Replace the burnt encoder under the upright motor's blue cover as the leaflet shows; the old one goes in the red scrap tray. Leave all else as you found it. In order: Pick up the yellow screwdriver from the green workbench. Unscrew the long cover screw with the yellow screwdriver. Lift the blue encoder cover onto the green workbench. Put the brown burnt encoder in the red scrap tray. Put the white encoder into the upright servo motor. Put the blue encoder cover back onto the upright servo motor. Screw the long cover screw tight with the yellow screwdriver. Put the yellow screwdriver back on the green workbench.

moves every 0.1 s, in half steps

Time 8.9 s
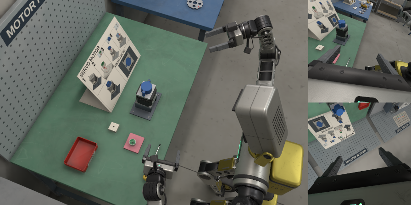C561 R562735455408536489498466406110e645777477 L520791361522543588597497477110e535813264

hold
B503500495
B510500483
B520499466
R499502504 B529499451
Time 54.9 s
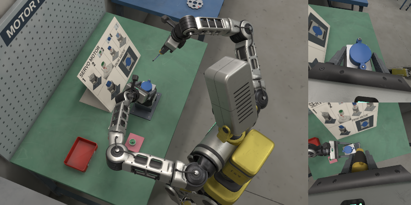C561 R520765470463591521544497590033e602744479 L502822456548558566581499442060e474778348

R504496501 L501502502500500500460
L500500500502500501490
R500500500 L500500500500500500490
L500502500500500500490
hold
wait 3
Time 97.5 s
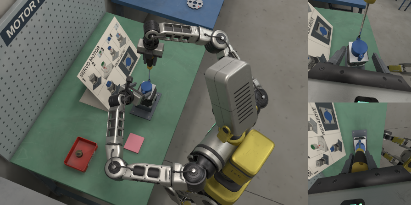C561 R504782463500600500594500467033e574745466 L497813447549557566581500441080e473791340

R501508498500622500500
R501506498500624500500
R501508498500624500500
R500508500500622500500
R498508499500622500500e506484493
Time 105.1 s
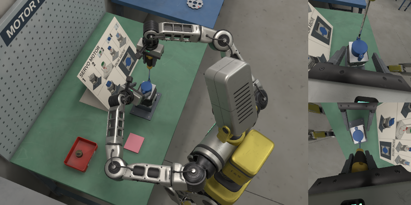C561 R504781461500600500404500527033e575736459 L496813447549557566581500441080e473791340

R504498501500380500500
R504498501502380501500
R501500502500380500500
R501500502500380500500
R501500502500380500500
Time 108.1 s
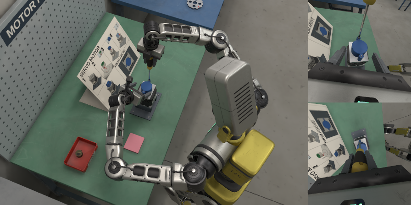C561 R505783462500600500585500447033e574746466 L497813447549557566581500441080e473791340

R500506500498622499500e507486496
R501506498500622500500
R501508496502624501500
R499508498500624500500
R498508499500622500500
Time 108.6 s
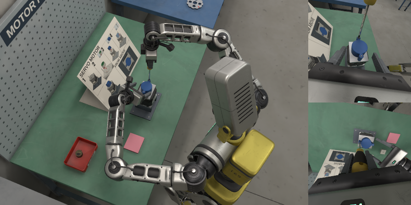C561 R505783462500600500490500400033e576742464 L497813447549557566581500441080e473791340

R498508499500622500500
R497508497500622500500e503484490
R496508499500622500500e501482488
R496508499500622500500
R496508501500624500500
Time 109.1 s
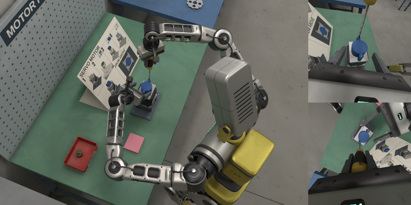C561 R505783461500600500407500464033e576738462 L497813447549557566581500441080e473791340

R496508501500624500500
R496508501501622498500
R496508501501614498500
R498508501500574500500
R499506502500530500500
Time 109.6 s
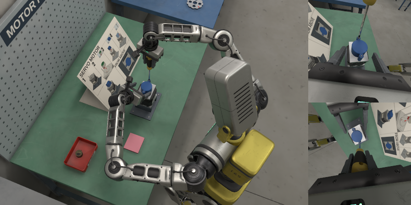C561 R504783461500600500418500557033e576735459 L496813447549557566581500441080e473791340

hold
hold
R500498500
R500488500500492500500
R500486500500452500500
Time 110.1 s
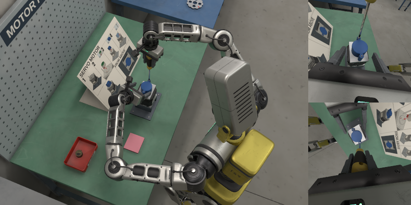C561 R504781461500600500416500554033e576735459 L496813448549557566581499441080e473791340

R502492499502406501500
R504500501500384500500e502508509
R504500501500380500500
R502500501500380500500
R502500501500380500500
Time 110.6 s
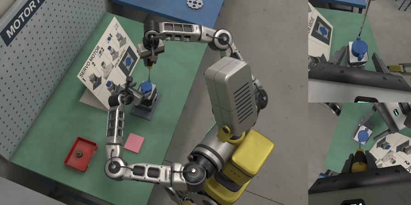C561 R505781461500600500412500452033e576738461 L496813447549557566581499441080e473791340

R501500502500380500500
R501500502500380500500
R501500502500380500500
R501500504500380500500
R501500504500380500500e498508506
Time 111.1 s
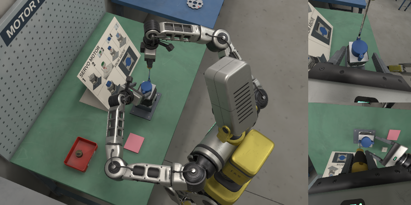C561 R505781462500600500503500400033e575742464 L496813448549557566581500441080e473791340

R499500504500380500500
R498500501500378500500
R498500501500378500500
R498500501500380500500
R498498501500380500500
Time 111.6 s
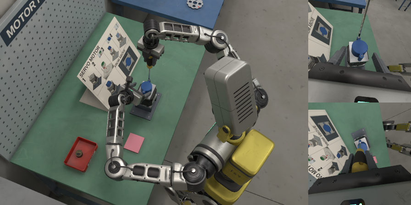C561 R504781463500600500591500458033e574745465 L496813447549557566581499441080e473791340

R496500499500380500500
R496500499500380500500
R496500499500380500500e496504499
R499500498500378500500
R499500498500378500500
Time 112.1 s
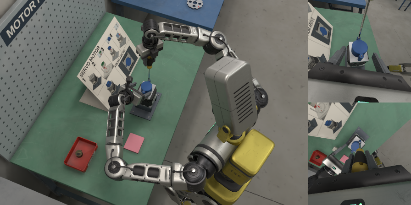C561 R504781462500600500577500563033e573747466 L496813447549557566581500441080e473791340

R499502498500388500500
R499510498500430500500
R500516500500480500500
R501512502500538500500
R499508502500582500500
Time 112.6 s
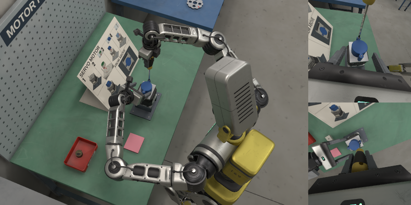C561 R504783462500600500562500579033e572749467 L497813447549557566581500441080e473791340

R499508502501602498500
R501506502500606500500
R501506502500608500500e509488498
R501506502500608500500
R502506501500608500500
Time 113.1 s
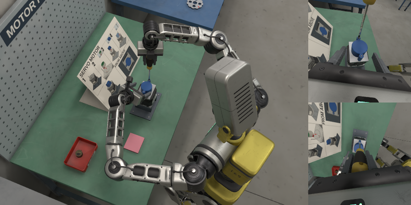C561 R504783463500600500600500494033e573747466 L496813447549557566581500441080e473791340

R502506501500608500500
R502508501500608500500
R500508500500608500500
R501508498500608500500
R501508498500608500500
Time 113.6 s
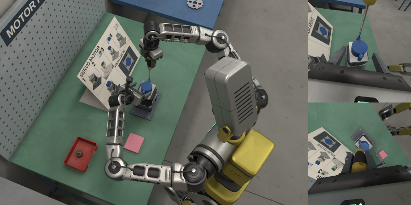C561 R505783462500600500552500415033e575745466 L497813447549557566581500441080e473791340

R500508500500608500500
R500508500500602500500e507486496
R500508500500568500500
R499508502500530500500
hold
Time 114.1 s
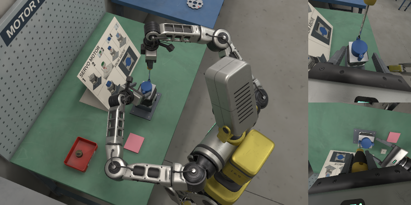C561 R505783462500600500499500400033e576742465 L496813447549557566581500441080e473791340

hold
R498488501 L501496498501500504500
R498472499498506501500 L502490494504498507500
R502464494493506504500 L503480488505498512500
R506462485483506510500 L507472483506496514500
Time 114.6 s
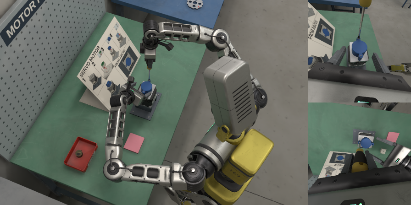C561 R505781462500600496497496400033e575743464 L497811446544558568581506442080e473789337

R510476472466508517500 L510466478509496519500
R511526470454510516500 L510466474512496524500
R508552471448510516500 L510468478511498528500
R510550465445508518500 L515466475512500530496
R513546462445510520500 L522470475511502534500
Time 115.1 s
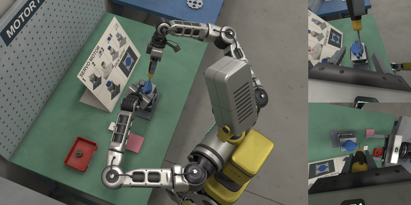C561 R507786453481588456493454412033e587752477 L500801439528559576578532446076e471782329

R512546466445510520500 L524478476510504536492
R513544470445512518500 L525484478510506536500
R514540473444516515500 L526488480509508536496
R513534475444518515500e562574524 L526492482507508535500e499478496
R514532479446520516500 L527496485507510533497e501480496
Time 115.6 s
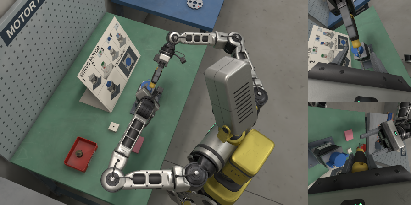C561 R510796445460551424494416447033e603773487 L507798434513559580559560446065e471776325

R515528484445524511500 L525498486506508529500
R516524486445528509500 L522500490503508526500
R515522492446530507500 L517498492502506521500
R516520494446530506500 L514500494503506518500
R515516498451528503500 L510500495503504511500
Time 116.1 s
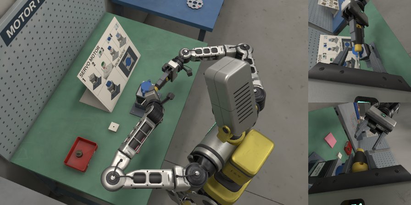C561 R514803443436508423493400496033e620791488 L512797431506558582541573446065e472774325

R513514499458526502500 L507502496502502509497
R510510501468520501500
R506506500479512500500 L502500499
R504502499489506501500
L500500500
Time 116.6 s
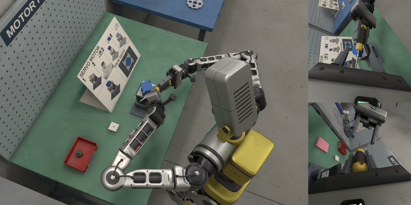C561 R516804443426491433495402518033e628800485 L512798431504557582539574446062e472774325

R500500500498500501500
hold
hold
hold
L502510515500500500493
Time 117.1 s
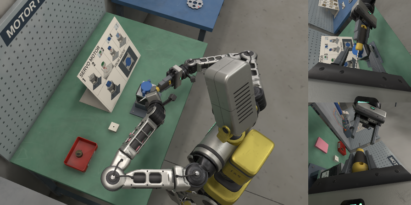C561 R516804443427491433496402519033e628801484 L512798431504557582539574446062e472774326

L502518530500500500489
L501524540
L501526540500498500500
L501524532
L500516521
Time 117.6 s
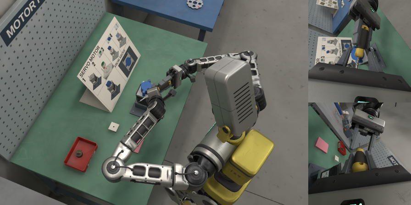C561 R516804443427491433495402519033e628801485 L513804441504558582540574446051e472777335

L499508510
hold
hold
L501500498500500500460
L500500500500500500460
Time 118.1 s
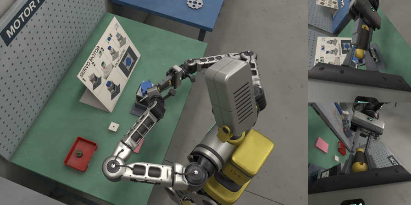C561 R516805443427491433496402519033e628801484 L513805441504557582540574446027e472778336

L500500500500500500467
hold
hold
hold
R500500500500500500523
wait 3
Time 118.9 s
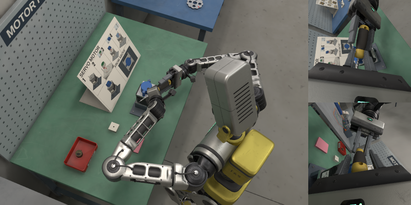C561 R516804443427491433495402518056e628801485 L513805441504558582540574446026e472778336

R509500507
R521502521
R541506539
R563508557
R576506569496492505517 L502502494498506501500
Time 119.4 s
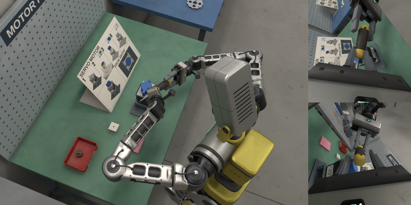C561 R525805450426491433495402519056e636798484 L513805441504558582540574446026e472778336

R581504573488478511500e524488496 L502510484493516502500
R582500576483470516521 L502522470488530507500
R581496579482468518500 L505532454481546509500
R576498576488474513500 L508536444476554510500
R562500568494486507500 L507536440474558509500
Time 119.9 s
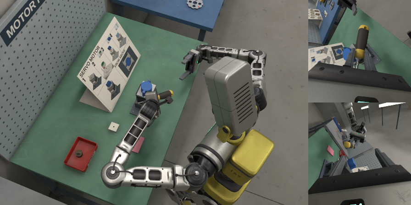C561 R547806471445475421502404529089e638798483 L514811432523569569515567428026e471775328

R545500552497494503500 L507536438474560509500
R531500538 L508536436476560512500
R517500521 L506538435474560511500
R506500508 L502538434474562511500
L500538434474562511500
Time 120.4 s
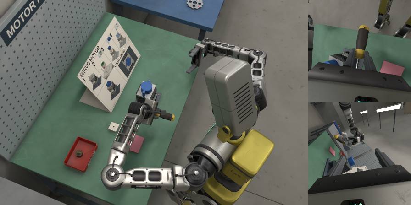C561 R554806479447473420502405531089e639798483 L515821415544584532466548419026e471778328

Re500498500 L500538434474560511500e501496527
L498538433473560513500
L496536432473560513500
L494534434474560511500
L494534434474560511500
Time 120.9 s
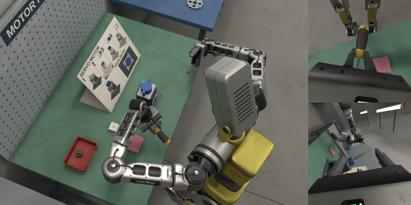C561 R554806479447473420502405531089e638798483 L514831397540591487422525443026e472778336

L491534435473558513500
L491532435473558513500e505498535
L491530437474560511500e505498535
L490530439476560512500e505500535
L488530440476558512500e509488540
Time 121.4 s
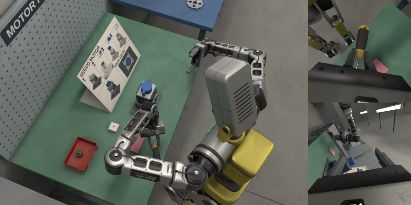C561 R554806479447473420502405531089e638797483 L512839380511586451401507489026e473778344

L487530442474558511500e510470544
L488534447476556510500e513478548
L490544454479550509500e513504543
L493554467485534508500
L497564482493516504500
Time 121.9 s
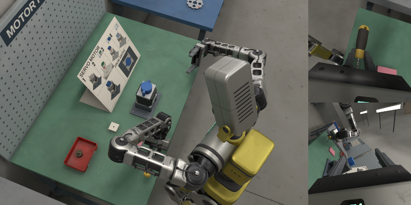C561 R554806479447473420502405531089e638797483 L509850367477574437406500534026e476777356

L499560496
L500542500500502500500
L500522500
hold
hold
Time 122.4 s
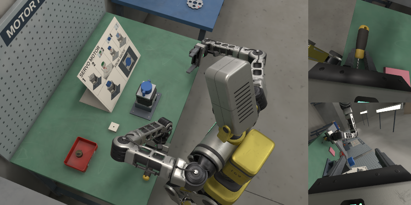C561 R554806479447473420502405531089e638797483 L508859366475573436407500537026e477783358

hold
L500506500502498499530
hold
L500502500500500500500
hold
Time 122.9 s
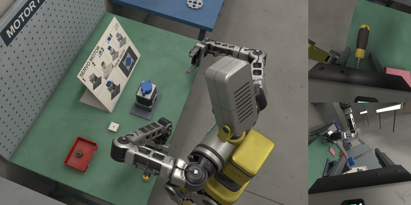C561 R554806479447473420502405531089e638797483 L509860366475573437407500537056e477784358

L500490506
L504474514
L514454525
L522434533500500500503e507462525
L540430522500500500516e516454532
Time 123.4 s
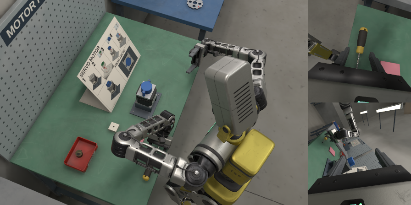C561 R554806479447473420502405531089e638797483 L512849372475574437407500537071e479779361

L563442497e521460537
L577456478500500500513e523468538
L577466472e524480538
L563478474498498499505
L543484481
